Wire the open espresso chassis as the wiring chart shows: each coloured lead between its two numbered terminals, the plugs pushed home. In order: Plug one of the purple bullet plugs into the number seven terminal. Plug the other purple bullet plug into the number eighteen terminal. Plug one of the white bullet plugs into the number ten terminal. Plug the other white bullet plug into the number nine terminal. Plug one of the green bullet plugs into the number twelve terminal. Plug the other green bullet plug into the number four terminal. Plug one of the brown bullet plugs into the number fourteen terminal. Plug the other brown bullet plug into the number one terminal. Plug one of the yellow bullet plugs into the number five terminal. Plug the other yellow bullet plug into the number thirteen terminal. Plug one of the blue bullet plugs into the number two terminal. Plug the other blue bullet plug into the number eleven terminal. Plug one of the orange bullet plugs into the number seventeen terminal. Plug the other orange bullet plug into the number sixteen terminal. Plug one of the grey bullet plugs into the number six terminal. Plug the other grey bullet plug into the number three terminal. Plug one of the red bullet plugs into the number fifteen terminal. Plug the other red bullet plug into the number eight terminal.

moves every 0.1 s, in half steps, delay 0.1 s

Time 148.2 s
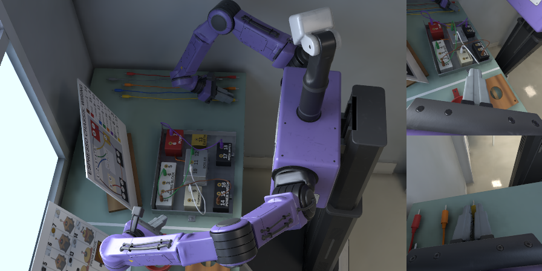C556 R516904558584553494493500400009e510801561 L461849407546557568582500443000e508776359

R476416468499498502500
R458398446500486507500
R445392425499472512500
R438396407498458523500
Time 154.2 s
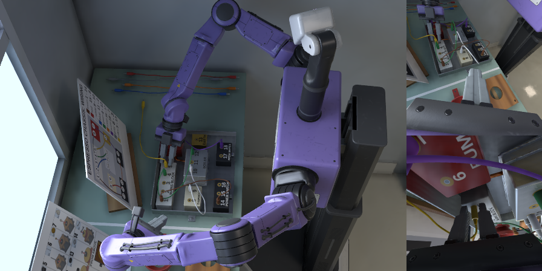C556 R457893482482584448594500467019e512800564 L461849407546557568582500443000e508776359

R501410533508500496500
R495388555523496492500
R486384576541488487500e530412482
R477400589556480483500
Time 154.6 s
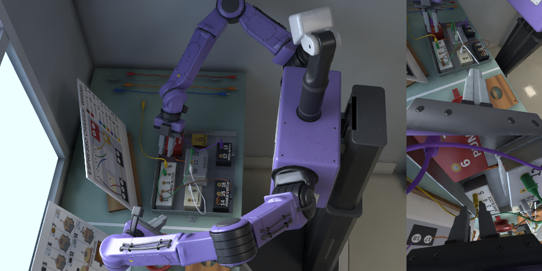C556 R457884485482585450594500467019e516794567 L461849407546557568582500443000e508776359

R469424593564472482504
R464452592569468482500
R458474590572464485500
R457494589573462490500
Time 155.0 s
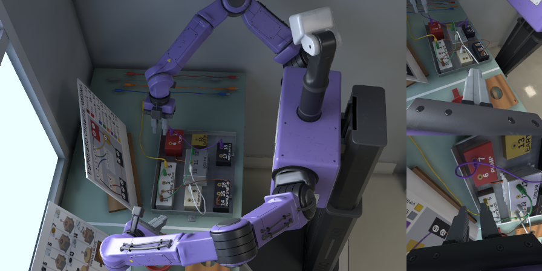C556 R453869500495597478598501480023e517782559 L461849407546557568582500443000e508776359

R455510585573462493500
R453522584573460497500
R451534583572460502540
R451546583573460507540
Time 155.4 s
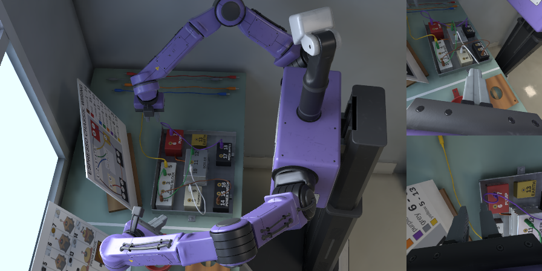C556 R446869513500599515600500500023e511779543 L461849407546557568582500443000e508776359

R452556581574460510530
R452568581571460513500
R455574578567462516500
R461572566557470516500
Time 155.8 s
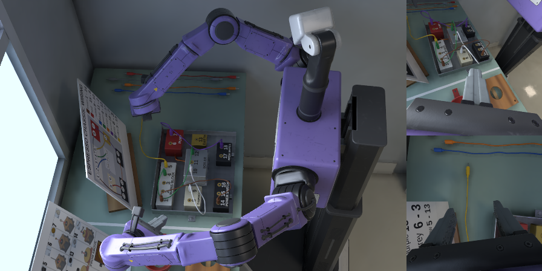C556 R439877526489586550598500521069e506783530 L461849407546557568582500443000e508776359

R472562551544478514500e477552442
R484542530e484538460
R491524516
hold
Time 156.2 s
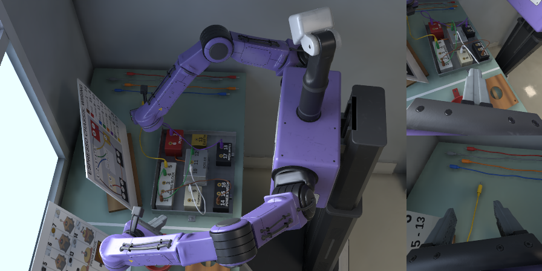C556 R433887535476569568594500534069e502791521 L461849407546557568582500443000e508776359

hold
hold
R500500500
R500500503502502501460
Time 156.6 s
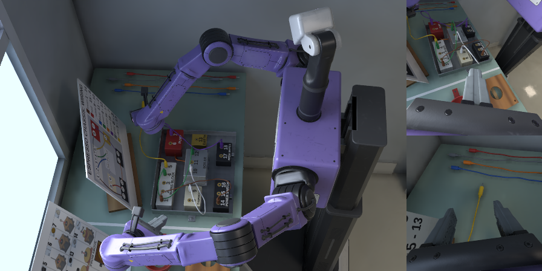C556 R433889536475568569594500535069e502792520 L461849407546557568582500443000e508776359

R499502522503508502460
R495504545508516503460
R492512570514530505482
R492522585519542504500
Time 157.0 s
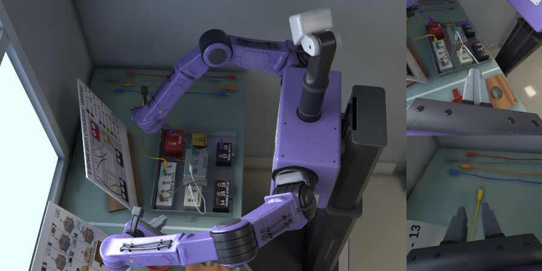C556 R433889539477566572595500530029e501793520 L461849407546557568582500443000e508776359

R493534583522550503500
R494546571522548503500
R496558554520536502500
R499564536
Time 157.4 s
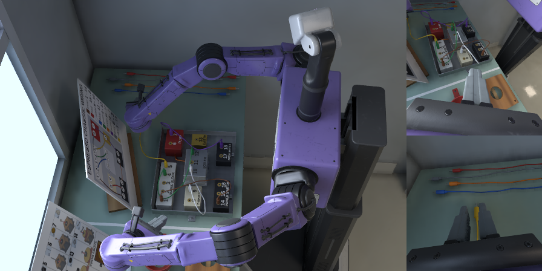C556 R431894552496557582600500505020e498807520 L461849407546557568583500444000e508776359

R499558522509508501500
R500544510
R499528504
R500514500500500500480
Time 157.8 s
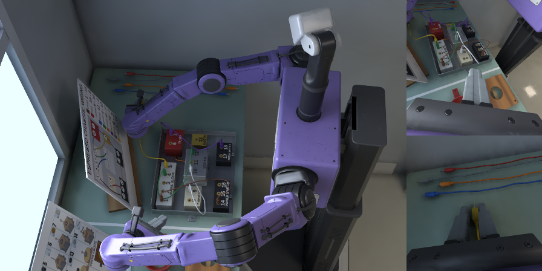C556 R431903556501553585600500499020e497823519 L461849407546557568582500443000e508776359

R500506500500500500500
R500502500
hold
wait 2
R500488500500500500500
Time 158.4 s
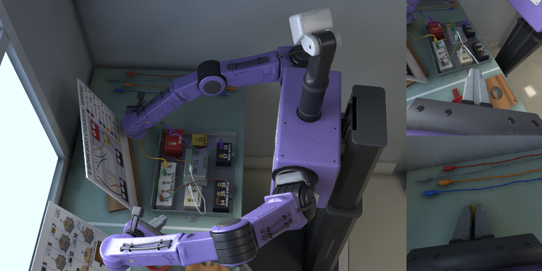C556 R431904556501553585600500499011e498825519 L461849407546557568582500443000e508776359

R502470497
R504438491
R513408482500498500500
R524384470493490500500
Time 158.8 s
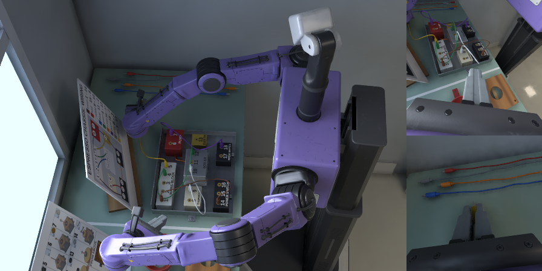C556 R431900555500553585600500499011e497821519 L461849407546557568582500443000e508776359

R538372463484478498500e531312507
R554372455471468496500
R567378447459460493500
R576392441449454489500
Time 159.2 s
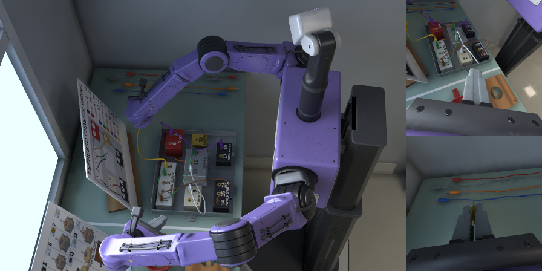C556 R434885551494556583600501506011e501795520 L461849407546557568582500443000e508776359

R575406438446452486500
R575422438445450481500
R573436439445450478500
R570448442447448475500
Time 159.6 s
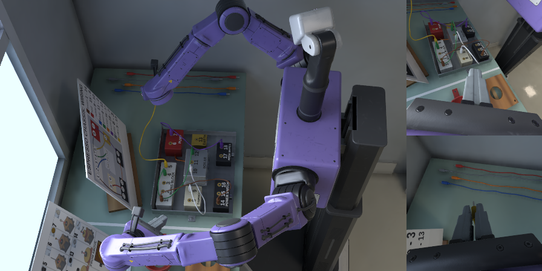C556 R447867542480578560594500533011e516769534 L461849407546557568582500443000e508776359

R569458443446448472500
R567466447449450469500
R564474447451450465500
R561484448454450461500
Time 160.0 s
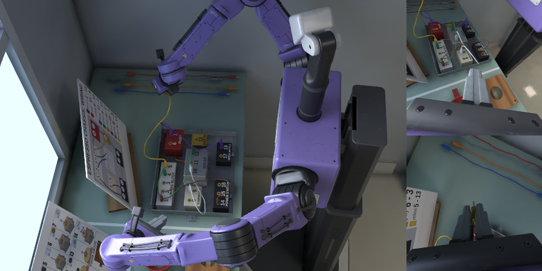C556 R456860534479592534584499554011e530764553 L461849407546557568582500443000e508776359

R558492448457450457500
R557502450459450454500
R556510449462450454500
R553522449464450450500
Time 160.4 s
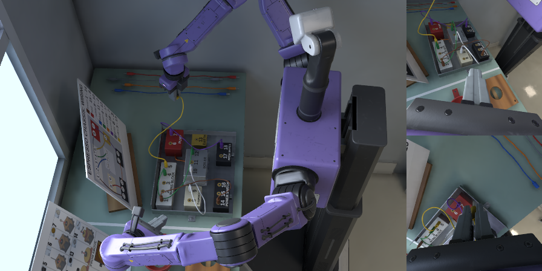C556 R467858525496600505564499577011e534769564 L461849407546557568582500443000e508776359

R551532448468450448500
R548548449472452446500
R547564447476452447500
R543590449481454450500
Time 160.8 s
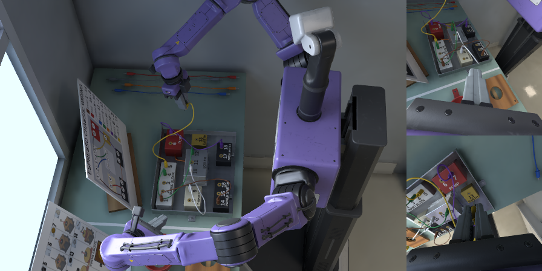C556 R475862517524597490541499591011e527776565 L461849407546557568582500443000e508776359

R536610452487458456500
R525618464492472470500
R514614476
R506590487e466550479
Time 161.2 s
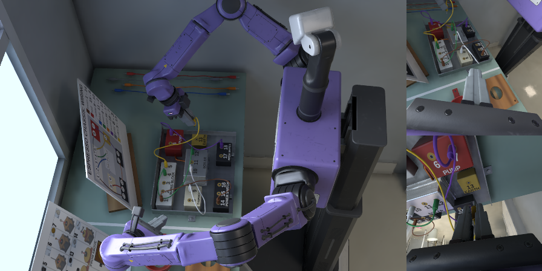C556 R481877510549586491519499598011e513787557 L461849407546557568583500443000e508776359

R503564495
R501536498
hold
hold
